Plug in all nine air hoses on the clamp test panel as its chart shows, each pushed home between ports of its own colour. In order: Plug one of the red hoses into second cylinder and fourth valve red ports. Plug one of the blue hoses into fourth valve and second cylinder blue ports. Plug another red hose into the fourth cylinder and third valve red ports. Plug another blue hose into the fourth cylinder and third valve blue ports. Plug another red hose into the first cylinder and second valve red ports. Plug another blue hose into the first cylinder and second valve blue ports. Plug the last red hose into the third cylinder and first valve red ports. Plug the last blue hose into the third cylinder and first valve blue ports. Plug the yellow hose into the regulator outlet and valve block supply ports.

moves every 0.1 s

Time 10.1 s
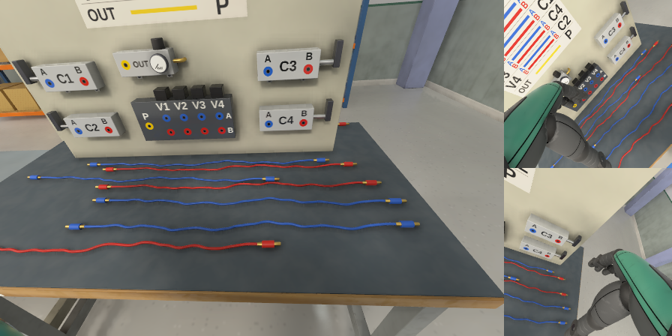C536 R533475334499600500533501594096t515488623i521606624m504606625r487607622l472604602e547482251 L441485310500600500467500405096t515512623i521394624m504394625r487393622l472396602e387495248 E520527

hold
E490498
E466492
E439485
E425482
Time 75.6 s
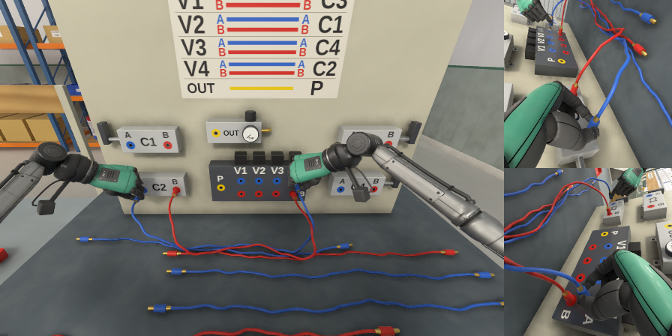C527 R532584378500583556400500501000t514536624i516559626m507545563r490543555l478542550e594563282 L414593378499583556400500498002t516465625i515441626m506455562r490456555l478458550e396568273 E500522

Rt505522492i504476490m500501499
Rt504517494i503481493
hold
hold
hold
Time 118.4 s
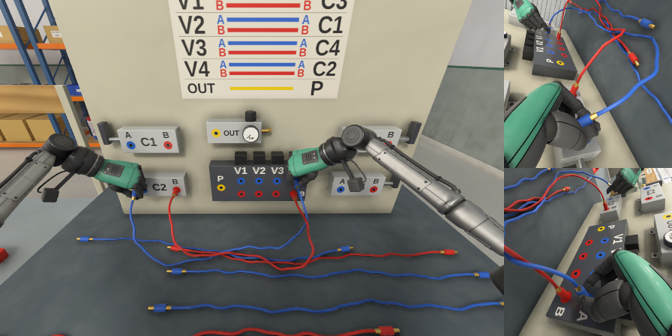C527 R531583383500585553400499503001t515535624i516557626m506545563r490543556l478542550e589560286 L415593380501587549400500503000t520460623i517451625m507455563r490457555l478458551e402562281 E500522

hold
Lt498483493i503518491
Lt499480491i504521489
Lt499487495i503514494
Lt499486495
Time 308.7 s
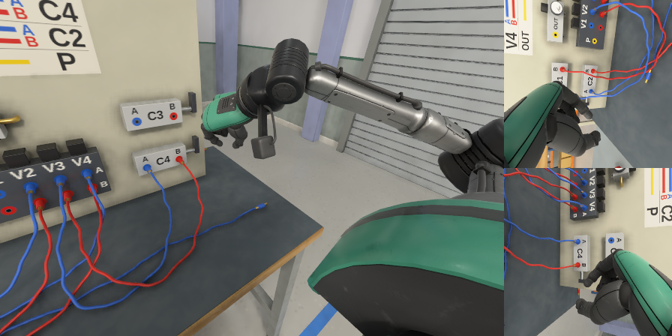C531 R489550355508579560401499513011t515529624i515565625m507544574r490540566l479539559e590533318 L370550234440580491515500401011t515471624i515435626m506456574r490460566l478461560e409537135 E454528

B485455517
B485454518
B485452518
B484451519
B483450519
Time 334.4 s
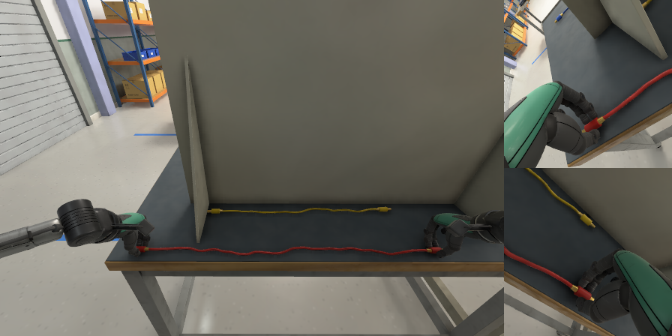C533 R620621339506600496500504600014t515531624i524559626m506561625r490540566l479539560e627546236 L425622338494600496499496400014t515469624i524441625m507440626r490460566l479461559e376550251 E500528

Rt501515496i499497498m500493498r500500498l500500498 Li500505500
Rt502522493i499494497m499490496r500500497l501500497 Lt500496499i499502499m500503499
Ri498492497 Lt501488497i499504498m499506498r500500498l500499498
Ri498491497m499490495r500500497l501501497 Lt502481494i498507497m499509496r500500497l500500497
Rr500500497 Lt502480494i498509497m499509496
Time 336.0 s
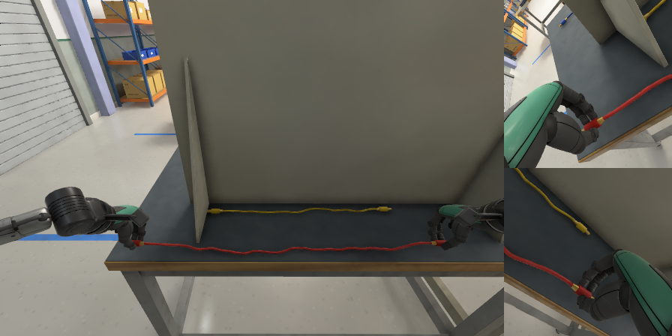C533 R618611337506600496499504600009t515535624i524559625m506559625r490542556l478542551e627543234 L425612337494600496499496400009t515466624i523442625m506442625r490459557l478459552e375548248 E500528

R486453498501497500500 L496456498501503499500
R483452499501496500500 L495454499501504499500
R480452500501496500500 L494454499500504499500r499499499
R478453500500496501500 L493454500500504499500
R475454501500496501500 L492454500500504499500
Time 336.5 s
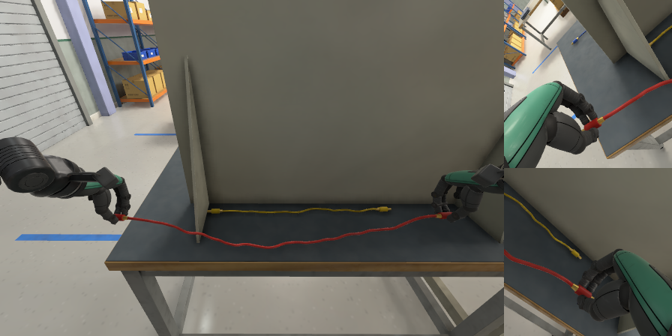C533 R608585337506600498492503600009t516535624i524559625m506559625r490542556l478542551e628538231 L422588336495600498492497400009t515466624i523442625m506442625r490458556l478458551e373542243 E500528

R473456501500496500500 L492454501500504499500
R472457501501496500500 L492455502501504499500
R470457502501496500500 L491455502501504498500
R469458503501496500500e496507525 L490455502501504498500
R470462502500496500500e495506525 L490458503500504499500
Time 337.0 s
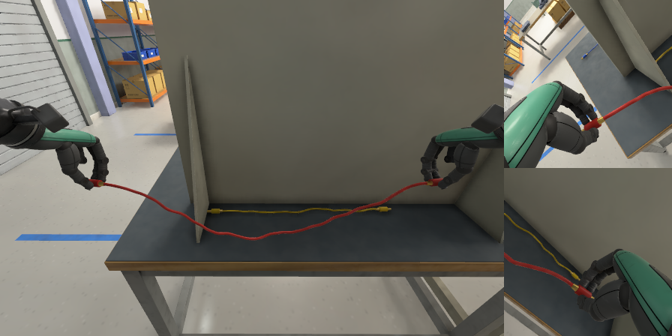C533 R593563338507600501485500599009t516535624i524559625m506559625r490542556l478542551e627541240 L417564338498600500484500401009t515466624i523442625m506442625r489458556l478458551e373539243 E500528

R473466502500496500500e494506525 L491463503500504499500
R478474502500497501500 L493470502
R484481502 L495478501500502500500e500493504
R491488501500499500500 L497487501500501500500
R496495500
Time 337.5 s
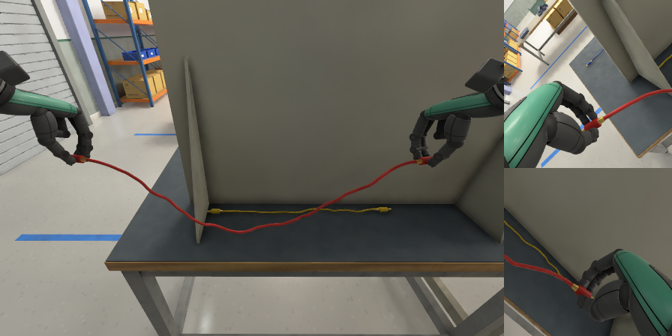C533 R584552339506600501481500598009t516535624i524559625m506558625r490542556l478542551e624543250 L414552339498600500480500402009t515466624i523442625m506442625r489458556l478458551e374536245 E500528

Lt501482494r500499500
hold
hold
hold
hold
B500505498
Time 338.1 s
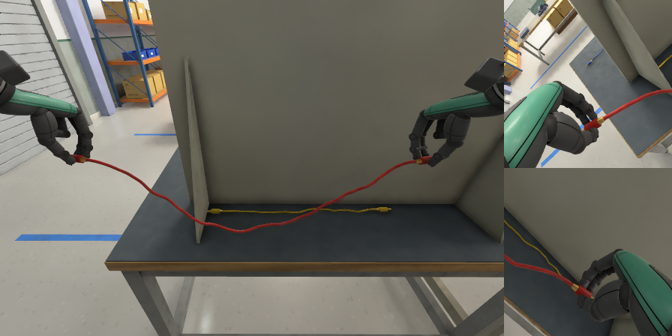C533 R584552339506600501481500598009t516535624i524559625m506558625r490542556l478542551e624543250 L414552339498600500481500402009t514466624i523442625m506442625r490457556l478458551e374536245 E500528

B499512495
B499520492
B498527490
L496500499 B498534487
B498539484
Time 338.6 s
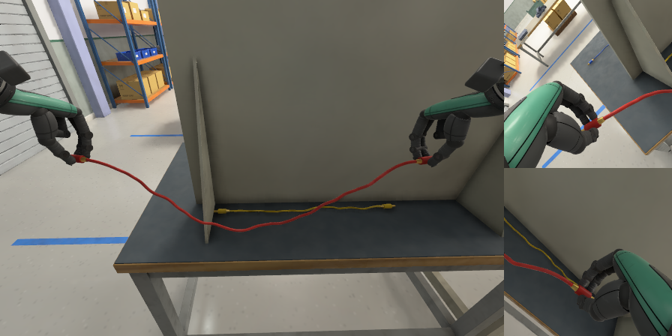C533 R584552339506600501481500598009t516535624i524559625m506558625r490542556l478542551e621543249 L414552339498600500481500402009t514466624i523442625m506442625r490457556l478458551e371536246 E500528

B498545481
B497549479
B497553478
B497556478
L499500500 B497558477
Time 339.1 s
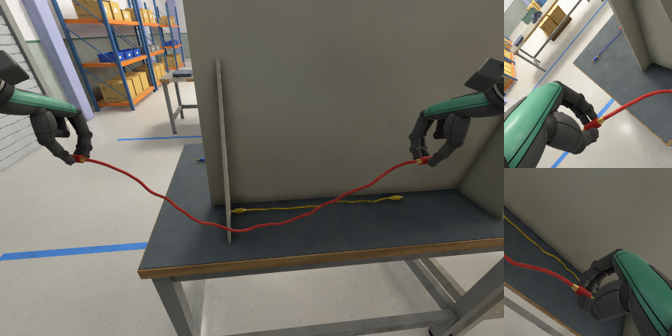C532 R584552339506600501481500598009t516535624i524559625m506558625r490542556l478542551e623543250 L414552339498600500481500402009t514466624i523442625m506442625r490457556l478458551e373536245 E500528

B497558476
B498558476
R501500500 B498557477
B497554478
B497550480
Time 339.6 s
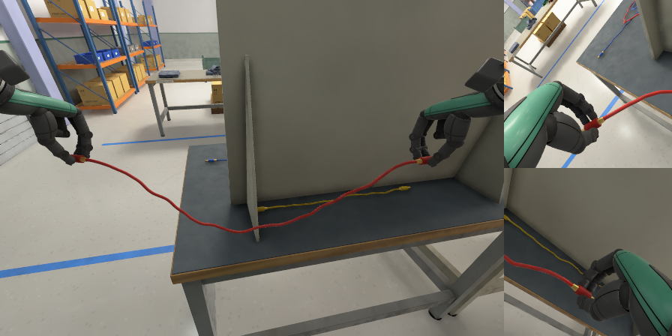C533 R584552339507600501481500598009t516535624i524559625m506558625r490542556l478542551e624543250 L414552339499600500481500402009t514466624i523442625m506442625r490457556l478458551e374536245 E500528

B498545482
B498540484
Lt500483494m500509496 B498534486
B498528489
B499521491
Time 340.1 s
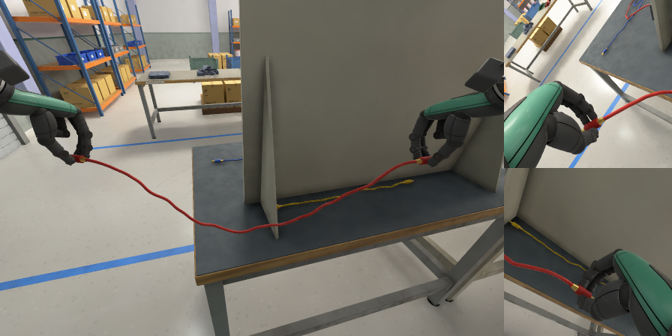C533 R584552339507600501481500598009t516535624i524559625m506558625r490542556l478542551e624543250 L414552339499600500481500402009t514466624i523442625m507442625r490457556l478458551e374536245 E500528

B499513494
B499506498
B500503499
B500505496
B500509493
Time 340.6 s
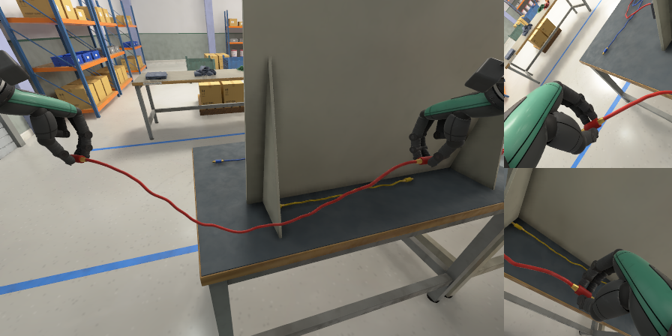C533 R584552339506600501481500598009t516535624i524559625m506558625r490542556l478542551e623543250 L414552339498600500481500402009t514466624i523442625m507442625r490457556l478458551e373536245 E500528

B500513491
B501517488
B500521485
B500525482
B501528479
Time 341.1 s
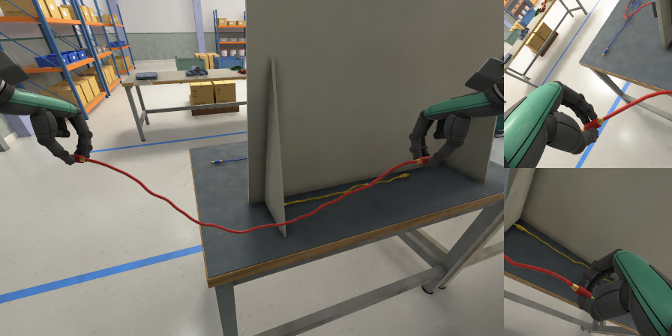C533 R584552339506600501481500598009t516535624i524559625m506558625r490542556l478542551e623543250 L414552339498600500481500402009t514466624i523442625m507442625r490457556l478458551e373536245 E500528

B501532477
B501535474
B501539472
B501542470
Rt500518493r500501500 B501545468
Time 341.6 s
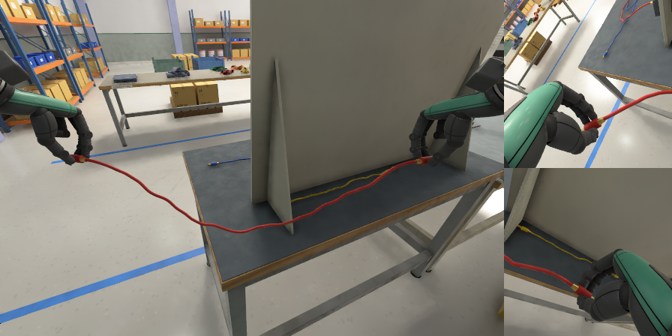C533 R584552339506600501481500598009t516535624i524559625m506558625r490542556l478542551e623543250 L414552339498600500481500402009t514466624i523442625m507442625r490457556l478458551e373536245 E500528

B502547465
B502550463
B502553461
B502556460
Lt502482494m499510495 B502557459
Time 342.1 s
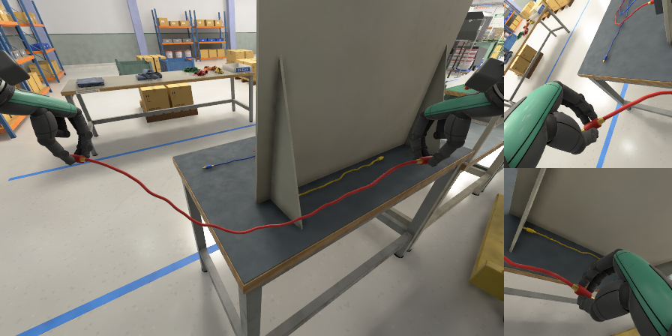C533 R584552339506600501481500598009t515535624i524559625m506559625r490542556l478542551e623543250 L414552339498600500481500402009t514466624i523442625m507442625r490457556l478458551e373536245 E500528

B502559458
B502561456
B502562455
B503563454
B503564453
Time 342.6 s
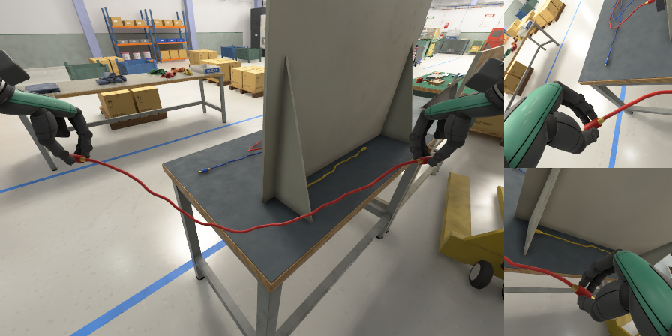C532 R584552339506600501481500598009t515535624i524559625m506559625r490542556l478542551e623543251 L414552339498600500481500402009t514466624i523442625m507442625r490457556l478458551e374536246 E500528

B503565453
B503565453
B503565453
B502565453
B502565453
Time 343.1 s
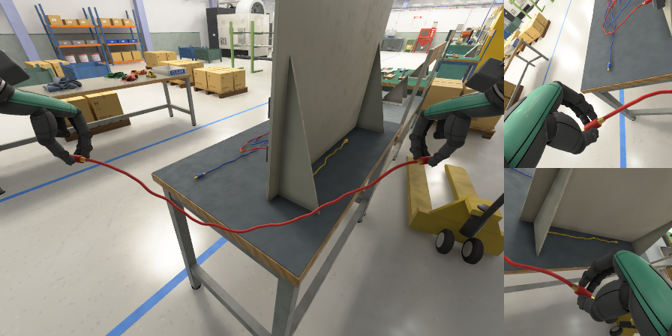C533 R584552339506600501481500598009t515535624i524559625m506559625r490542556l478542551e624543250 L414552339498600500481500402009t514466624i523442625m507442625r490457556l478458551e374536245 E500528

B503565453
B503564454
B503563454
B503561455
B502560456
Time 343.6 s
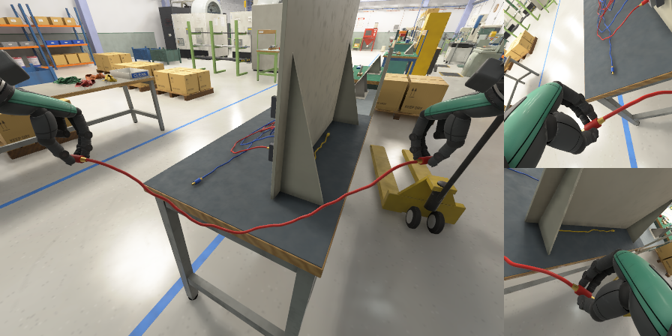C532 R584552339506600501481500598009t515535624i524559625m506559625r490542556l478542551e624543250 L414552339498600500481500402009t514466624i523442625m507442625r490457556l478458551e374536245 E500528

B502558458
B502557459
B502554461
B502552463
B502549465
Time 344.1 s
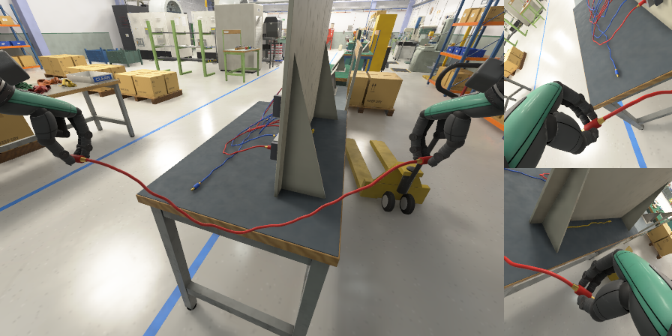C532 R584552339507600501481500598009t515535624i524559625m506559625r490542556l478542551e624543250 L414552339499600500481500402009t514466624i523442625m507442625r490457556l478458551e374536245 E500528

B501547466
B501544468
Rt502518493 B501541470
B501537473
B501534475
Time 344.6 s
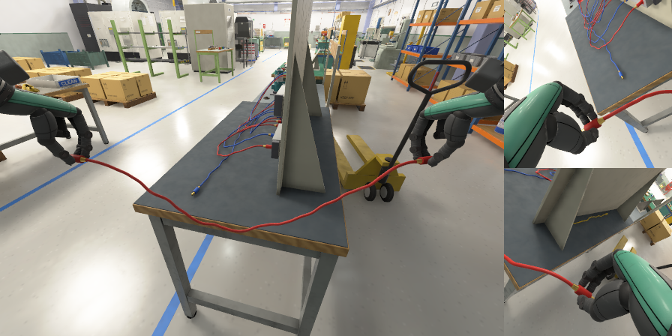C532 R584552339507600501481500598009t515535624i524559625m506559625r490542556l478542551e624543250 L414552339499600500481500402009t514466624i523442625m507442625r490457556l478458551e374536245 E500528

B501530478
B500527481
B500523483
B500520486
B500516489
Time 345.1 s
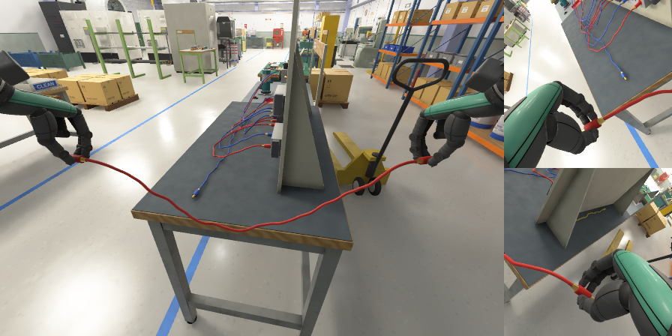C532 R584552339507600501481500598009t516535624i524559625m506559625r490542556l478542551e624543250 L414552339499600500481500402009t514466624i523442625m507442625r490457556l478458551e374536245 E500528

B500512491
B501507494
B500504497
B500502499
B500504497
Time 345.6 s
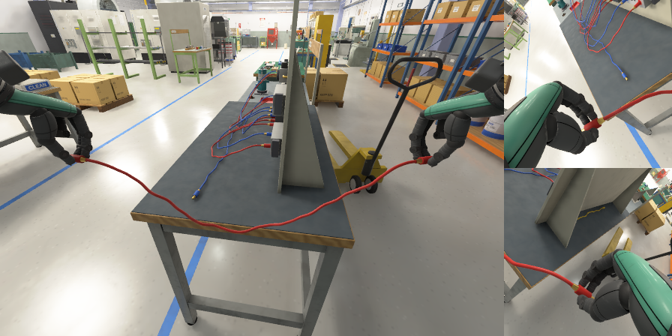C533 R584552339506600501481500598009t516535624i524559625m506559625r490542556l478542551e623543250 L414552339498600500481500402009t514466624i523442625m507442625r490457556l478458551e374536245 E500528

B500508495
B500512492
B500516489
B500520486
B500524484
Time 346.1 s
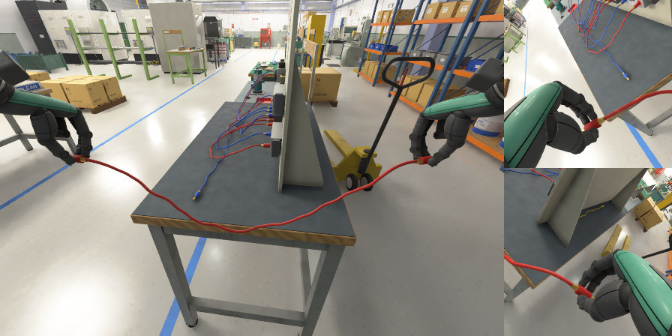C533 R584552339506600501481500598009t516535624i524559625m506559625r490542556l478542551e622543249 L414552339498600500481500402009t514466624i523442625m507442625r490457556l478458551e373536246 E500528

B501527481
Li500508497 B501531478
B501535476
B501539474
B501541472
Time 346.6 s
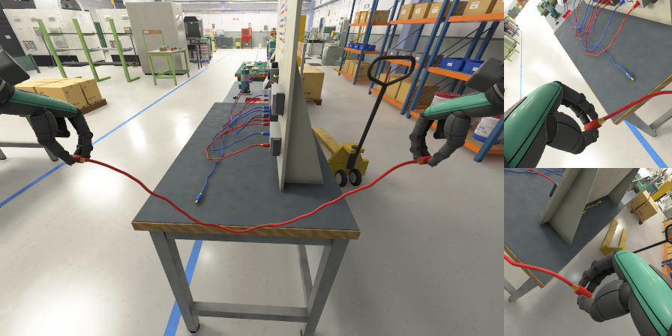C533 R584552339506600501481500598009t516535624i524559625m506559625r490542556l478542551e623543250 L414552339498600500481500402009t514466624i525443625m507442625r490457556l478458551e373536245 E500528

B501544469
B501547467
B502550466
B502553464
B502555462
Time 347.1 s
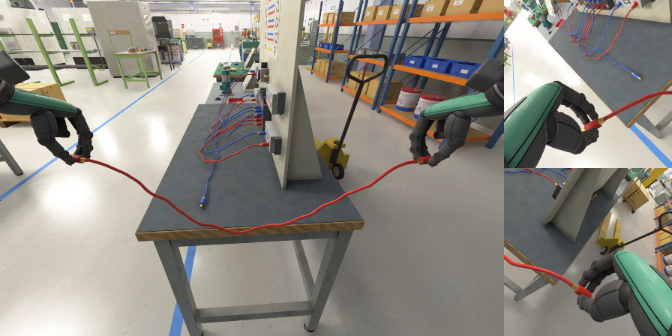C532 R584552339506600501481500598009t516535624i524559625m506559625r490542556l478542551e623543250 L414552339498600500481500402009t514466624i525443625m507442625r490457556l478458551e373536245 E500528

B502557461
B502559460
B502560458
B502561457
B503563457
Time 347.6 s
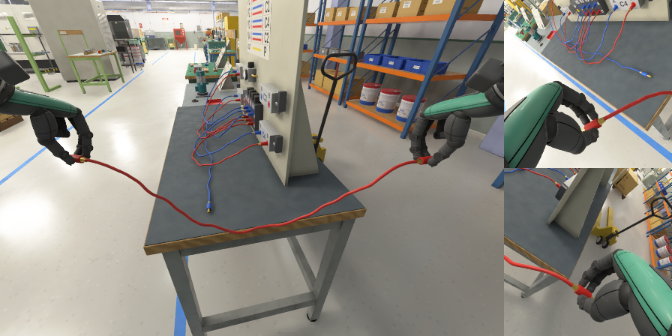C532 R584552339506600501481500598009t516535624i524559625m506559625r490542556l478542551e623543250 L414552339498600500481500402009t514466624i525443625m507442625r490457556l478458551e374536245 E500528

B503564456
B503565455
B502565455
Lt503482493i498507497 B502566455
B502565455
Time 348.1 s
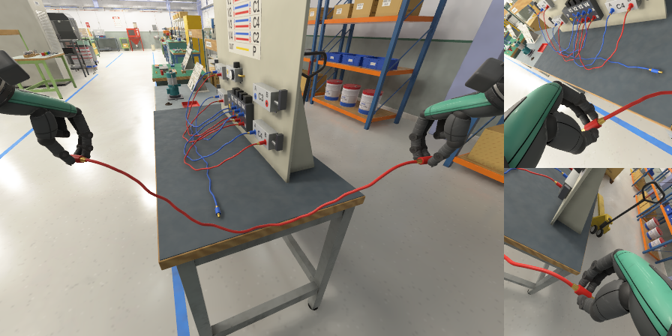C533 R584552339506600501481500598009t516535624i524559625m506559625r490542556l478542551e624543250 L414552339498600500481500402009t515466624i525443625m507442625r490457556l478458551e374536245 E500528

B503565455
B503564456
B503564456
B502563457
B502562458
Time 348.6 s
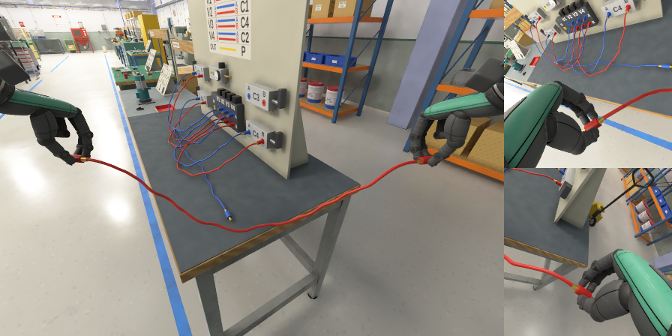C533 R584552339506600501481500598009t516535624i524559625m506559625r490542556l478542551e624543250 L414552339498600500481500402009t516466624i524442625m507442625r490457556l478458551e374536245 E500528

B502560459
B503558460
B502556461
Rt501518494i498491497m500490495 B502554462
B502552464
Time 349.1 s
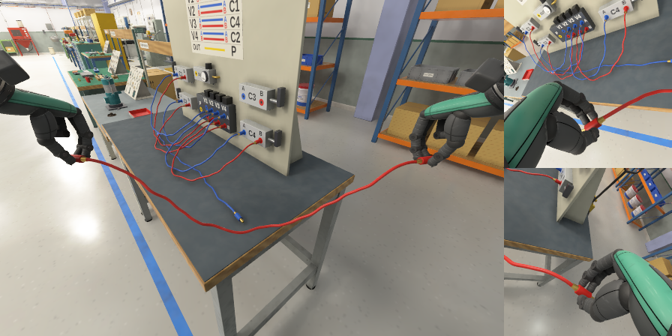C533 R584552339506600501481500598009t515535624i523559625m506558625r490542556l478542551e624543250 L414552339498600500481500402009t516466624i524442625m507442625r490457556l478458551e374536245 E500528

B502549466
B501546468
B501543470
B501540473
B501537475
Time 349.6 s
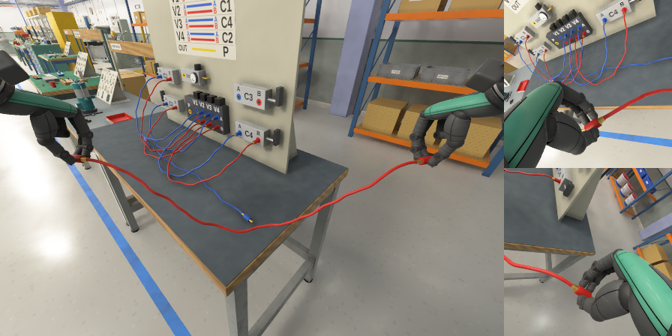C533 R584552339507600501481500598009t515535624i523559625m507558625r490542556l478542551e622543249 L414552339499600500481500402009t516466624i524442625m507442625r490457556l478458551e372536247 E500528

B500534477
B500530479
B501526482
B501523484
Lt501482494 B500519487
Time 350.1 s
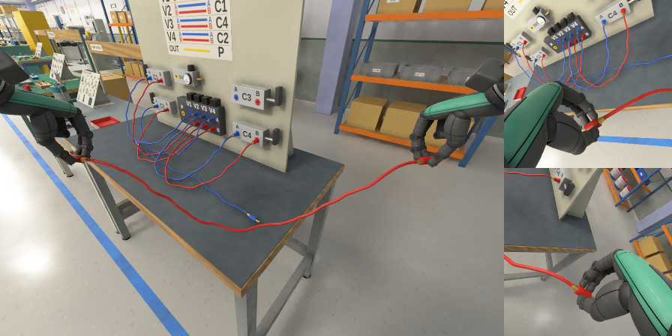C532 R584552339507600501481500598009t515535624i523559625m507558625r490542556l478542551e624543250 L414552339499600500481500402009t516466624i524442625m507442625r490457556l478458551e374536245 E500528

B500515490
B500511492
B500507495
hold
B500503499
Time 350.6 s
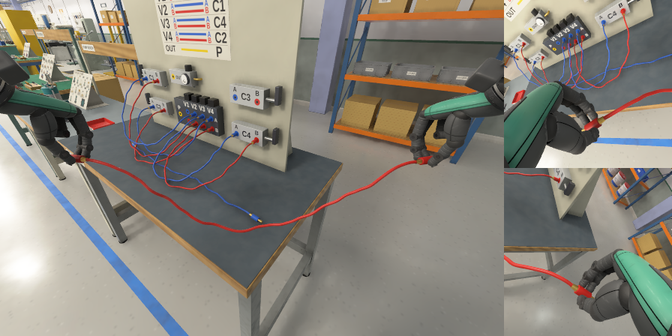C533 R584552339507600501481500598009t515535624i523559625m507558625r490542556l478542551e624543250 L414552339499600500481500402009t515466624i524442625m507442625r490457556l478458551e374536245 E500528

B501507496
B502513494
B502518492
B503523489
B504528486
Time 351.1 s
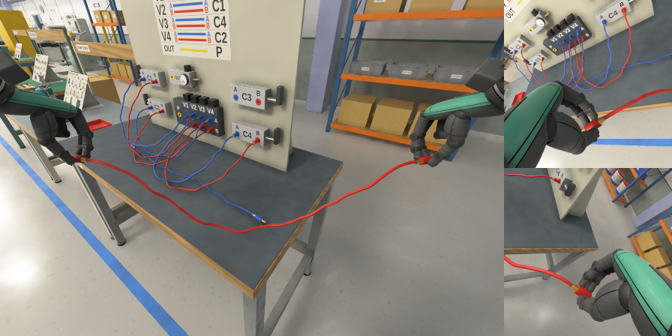C533 R584552339506600501481500598009t515535624i523559625m507558625r490542556l478542551e622543250 L414552339498600500481500402009t515466624i524442625m507442625r490457556l478458551e372536246 E500528

B504534483
B505538481
B506543479
B507547477
B507551475
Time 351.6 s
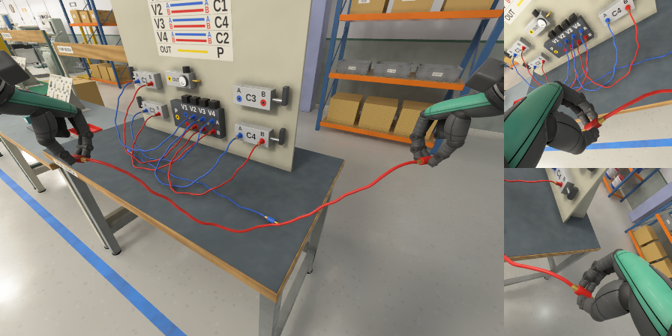C533 R584552339506600501481500598009t515535624i523559625m507558625r490542556l478542551e621543250 L414552339498600500481500402009t515466624i524442625m507442625r490457556l478458551e371536247 E500528

B508554474
B508558472
B509561470
B509563469
B509565468
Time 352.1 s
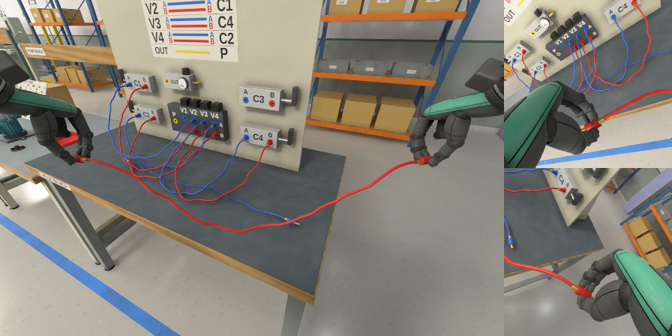C532 R584552339506600501481500598009t515535624i523559625m507558625r490542556l478542551e623543250 L414552339498600500481500402009t515466624i524442625m507442625r490457556l478458551e374536246 E500528

B510567467
B510568467
B510568467
B510568467
B511569466
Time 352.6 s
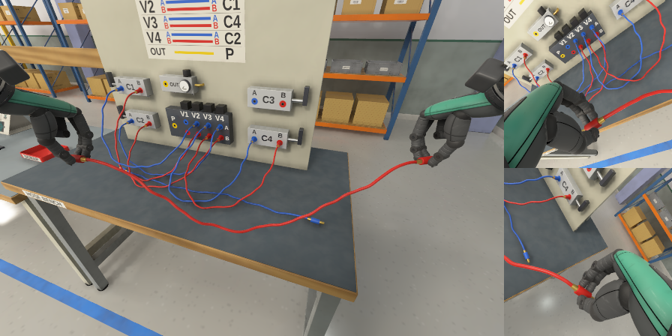C532 R584552339506600501481500598009t515534624i523559625m507558625r490542556l478542551e624543250 L414552339498600500481500402009t515466624i524442625m507442625r490457556l478458551e374536245 E500528

B510568467
B510567467
Ri499492497 B509565468
B509563469
B509560471
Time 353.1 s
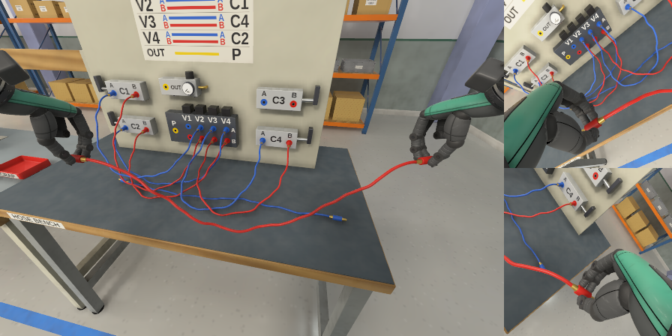C533 R584552339507600501481500598009t515535624i523559625m507558625r490542556l478542551e621543249 L414552339499600500481500402009t515466624i524442625m507442625r490457556l478458551e371536247 E500528

B509558472
B508555473
B507551475
B506547477
B506543479
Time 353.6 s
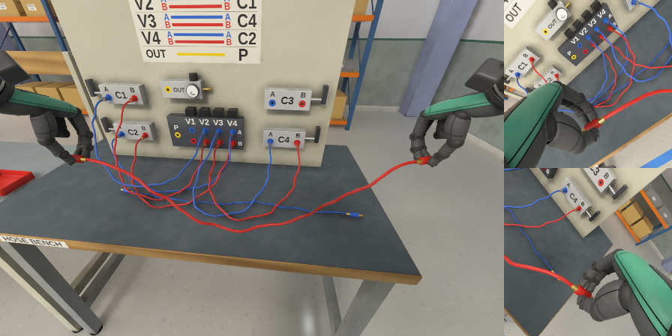C533 R584552339507600501481500598009t515534624i523559625m507558625r490542556l478542551e624543250 L414552339499600500481500402009t515466624i524442625m507442625r490457556l478458551e374536245 E500528

B505538481
B504533484
B504528486
B503524489
B502518491
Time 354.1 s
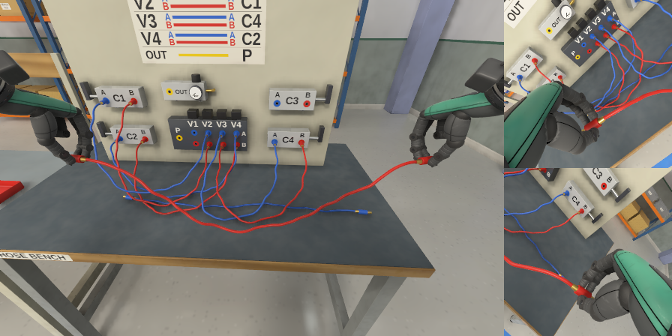C533 R584552339507600501481500598009t515534624i523559625m507558625r490542556l478542551e623543250 L414552339499600500481500402009t515466624i524442625m507442625r490457556l478458551e373536246 E500528

B501513494
B501507497
hold
hold
hold
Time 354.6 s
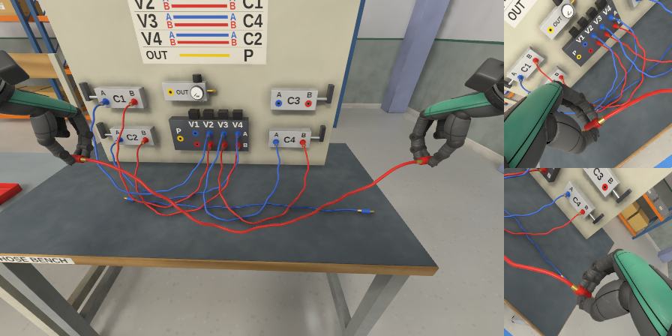C533 R584552339506600501481500598009t515534624i523559625m507558625r490542556l478542551e624543250 L414552339498600500481500402009t515466624i524442625m507442625r490457556l478458551e374536245 E500528

hold
hold
hold
hold
R498506501 L495505502
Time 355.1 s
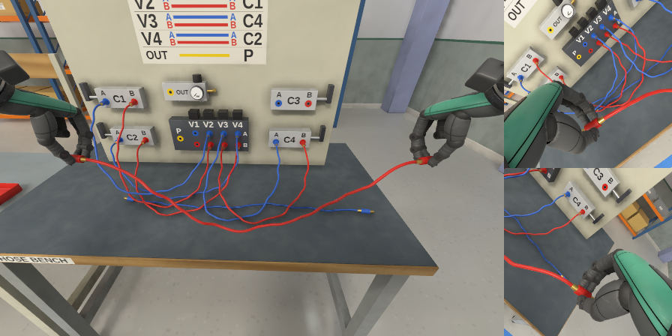C533 R584552339506600501481500598009t515534624i523559625m507558625r490542556l478542551e624543250 L414552339498600500481500402009t515466624i524442625m507442625r490457556l478458551e374536245 E500528

R493512502 L488511504
R487521504500501500500 L480520507500499500500t500482494m499509496
R483528507500502500500 L473527509500498500500
R481535508500504500500 L467534511500497500500
R481540508500505500500 L465537512500497500500
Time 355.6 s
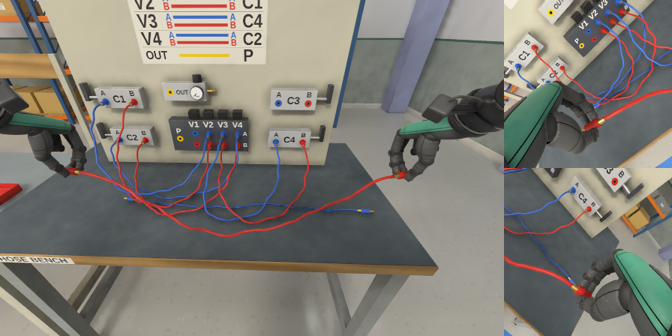C533 R577565341507600500484501599009t515534624i523559625m507558625r490542556l478542551e623547252 L403564343498600500483499401009t515466624i524442625m507442625r490457556l478458551e373538242 E500528

R481541507501506500500 L465539512501496500500
R481541507501506500500t502519493i499493498m498490496 L466539512501495500500
R482542507500506500500 L466541511501495500500
R483543507500506500500 L467542511501496500500
R485543506501506500500 L469543511500496500500
